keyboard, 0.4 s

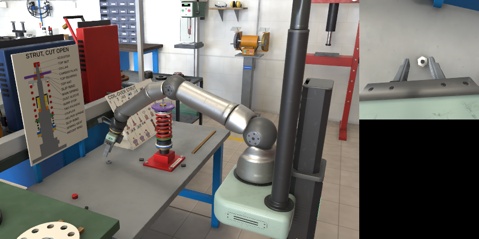R -363 696 1462, -40 92 5, 13 0 99, 43. Base. Camera 1483, 0 34 94, 100 1 0

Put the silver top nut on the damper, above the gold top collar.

> a3 f5 w5
